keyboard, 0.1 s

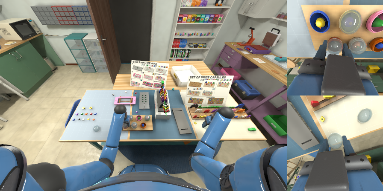R 489 707 309, 6 100 8, 98 -5 -17, 48. L -152 758 346, 0 100 0, 99 0 -17, 50. Base. Head 0 49. Camera 1630, 0 75 66, 100 0 0

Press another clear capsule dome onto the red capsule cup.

R> x4 L> f3 x7
